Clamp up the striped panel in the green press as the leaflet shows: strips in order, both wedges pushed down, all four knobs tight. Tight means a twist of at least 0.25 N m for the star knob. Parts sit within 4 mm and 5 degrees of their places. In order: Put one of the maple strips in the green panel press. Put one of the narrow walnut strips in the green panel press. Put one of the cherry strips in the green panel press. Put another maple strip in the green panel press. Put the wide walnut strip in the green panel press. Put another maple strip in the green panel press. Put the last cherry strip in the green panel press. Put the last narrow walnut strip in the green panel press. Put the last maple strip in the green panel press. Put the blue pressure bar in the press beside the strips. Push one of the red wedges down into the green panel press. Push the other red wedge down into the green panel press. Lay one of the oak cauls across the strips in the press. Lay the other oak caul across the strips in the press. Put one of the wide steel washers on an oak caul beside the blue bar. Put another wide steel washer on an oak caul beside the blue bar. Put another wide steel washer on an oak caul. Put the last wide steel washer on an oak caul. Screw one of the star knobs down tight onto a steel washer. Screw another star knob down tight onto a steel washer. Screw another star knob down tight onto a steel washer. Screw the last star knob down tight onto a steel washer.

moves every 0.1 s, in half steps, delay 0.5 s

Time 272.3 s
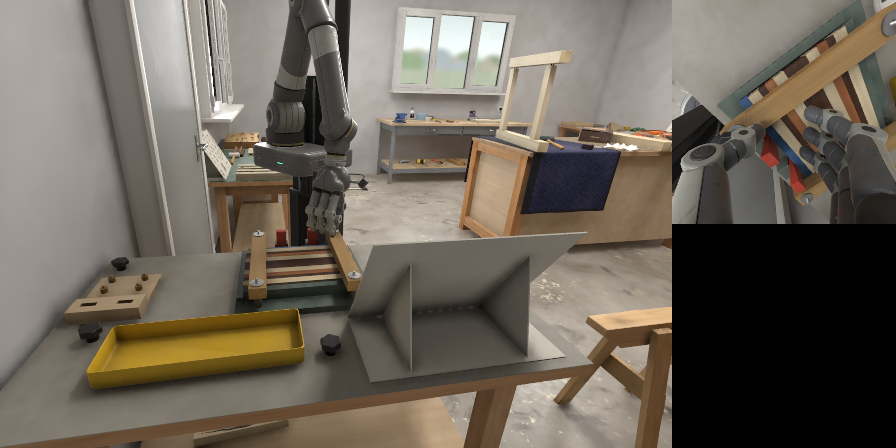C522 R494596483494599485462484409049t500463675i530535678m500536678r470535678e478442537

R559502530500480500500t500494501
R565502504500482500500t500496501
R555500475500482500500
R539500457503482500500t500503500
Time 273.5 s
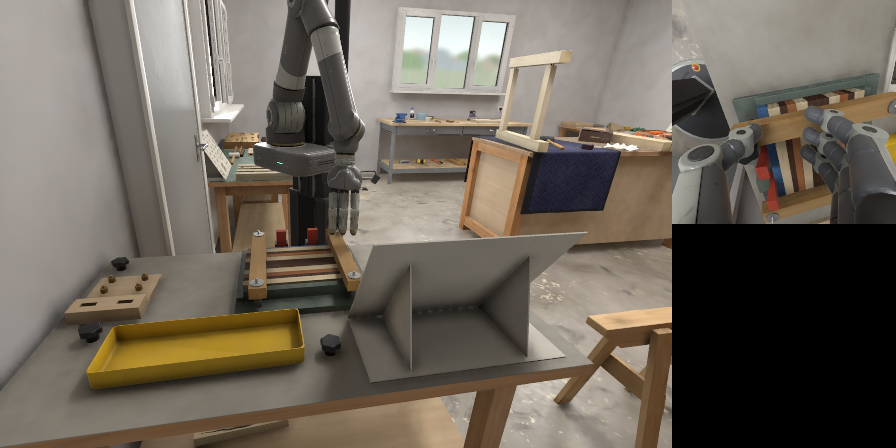C522 R506596482500599484504484401049t500463676i530535678m500536678r470535678e477443535

R509502567500482500500t500493502
R532502560500482500500t500492502
R557500537500482500500t500492502
R564502512500482500500
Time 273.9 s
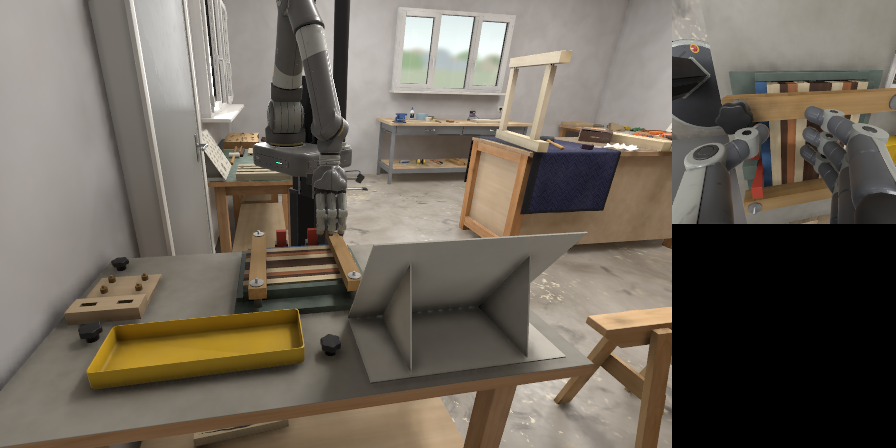C522 R497596485503599484517484403044t500469674i530535678m500536678r470535678e470441536

R560502484501482499500
R550500460501482499500
R532500445500482500500t500503499
R506500441500482500500t500505499
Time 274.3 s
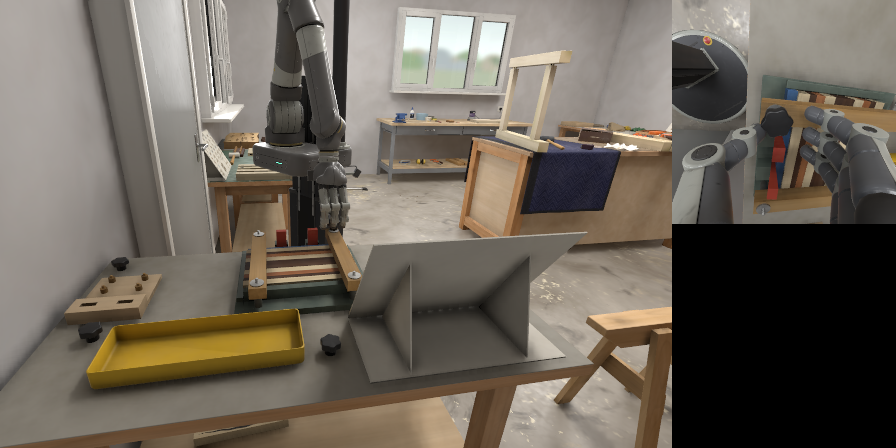C522 R505597498505599484533484407053t500460677i530535678m500536678r470535678e472439541

R479500449499480499500t500505499
R455500465499480499500t500503499
R444502494500480500500
R444502518500482500500
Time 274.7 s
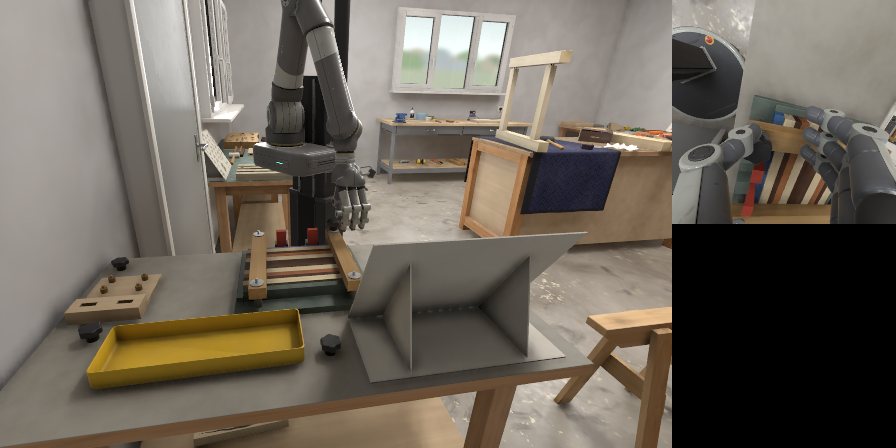C522 R514597491506599486544484412055t500457677i530535678m500536678r470535678e474443535

R463502519500488500500
R484502512t500496501
Rt500495501
R500500503t500495501
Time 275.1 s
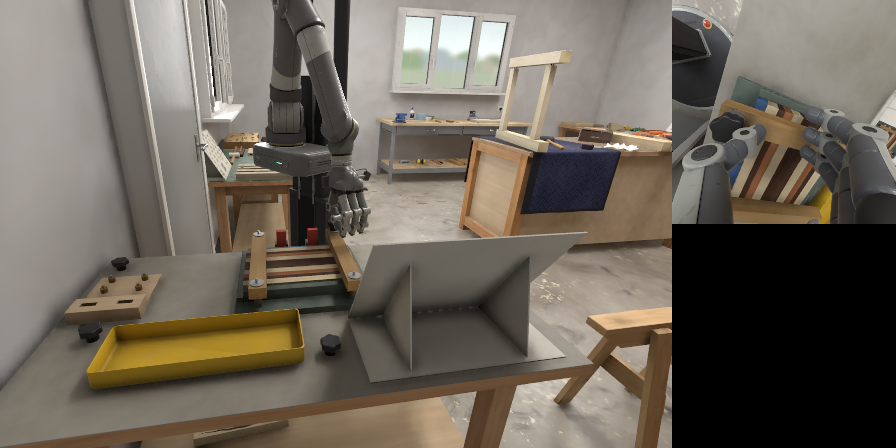C522 R507597483509599487557484419047t500466675i530535678m500536678r470535678e466444530

R498500507500500500500t500494501
R490500528500494500500
R486500553500486500500t500495501
R499500565500482500500
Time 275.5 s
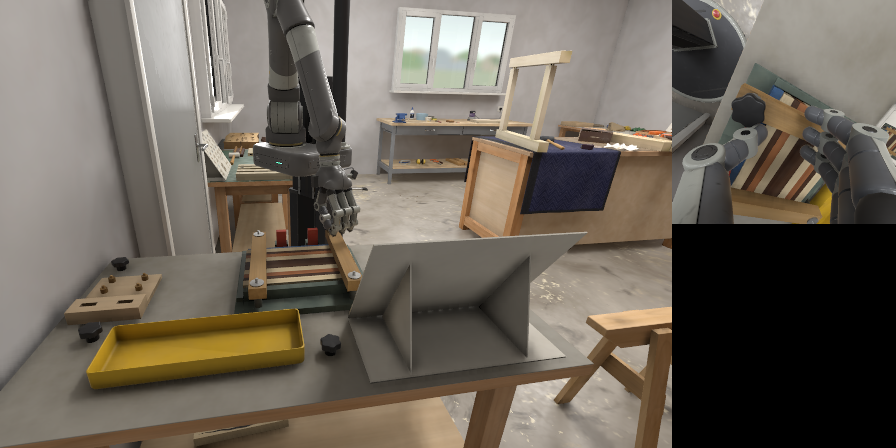C522 R502597485509599487561484423048t500465675i530535678m500536678r470535678e463443531

R525502564501480499500
R546502540501482499500
R557500516500482500500t500501500
R558500494500482500500t500503500
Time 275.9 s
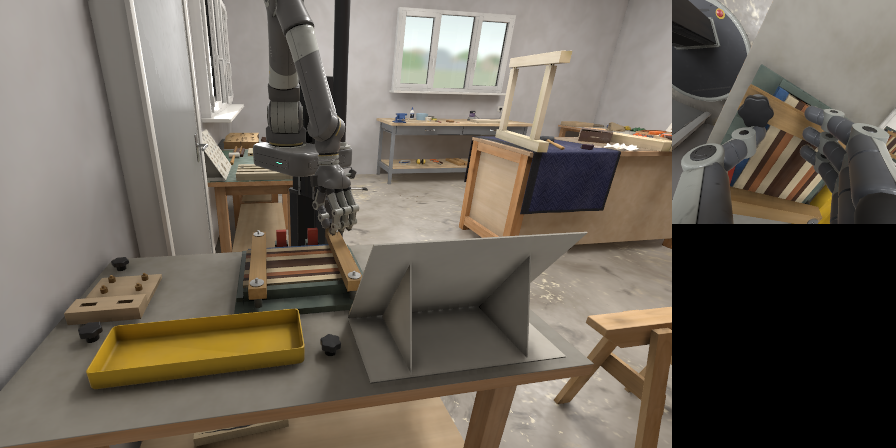C522 R500597492510599488567484427052t500461676i530535678m500536678r470535678e462442534

R555500472500482500500
R538500453500480500500t500505499
R515500441501480499500t500506499
R480502448501482499500t500504499
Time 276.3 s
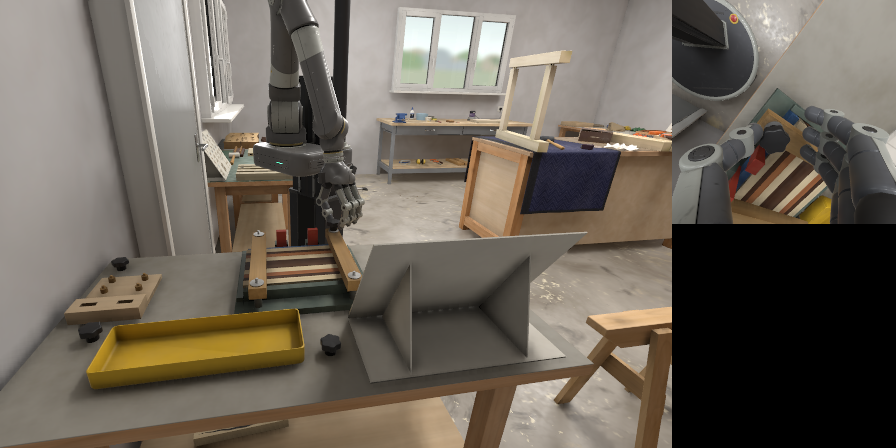C522 R511597500512599489577484438055t500458676i530535678m500536678r470535678e466441536

R457502463499480499500
R444500488499480499500t500499500
R438502512500482500500t500497501
R444502536500482500500t500495501
